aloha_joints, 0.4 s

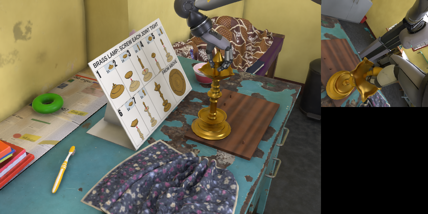R joints 110 37 40 51 141 109 22, 486 -312 244, -2 0 -100, -94 35 2, 13, tips 12 24 104, 17 49 105, 3 51 105, -10 45 102. Torso joints 811. Base. Camera 749 629 734, -8 -83 -55, -100 9 1
[1.924, 0.645, 0.693, 0.884, 2.457, 1.909, 0.378, 0.16, 0.012, 0.024, 0.104, 0.017, 0.049, 0.105, 0.003, 0.051, 0.105, -0.010, 0.045, 0.102, 0.811, 0.000, 0.000, 0.000]

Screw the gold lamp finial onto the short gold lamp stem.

[2.040, 1.008, 0.778, 1.188, 2.610, 1.452, 1.329, 0.00, 0.014, 0.043, 0.098, 0.017, 0.039, 0.101, 0.004, 0.044, 0.102, -0.010, 0.045, 0.102, 0.812, 0.000, 0.000, 0.000]
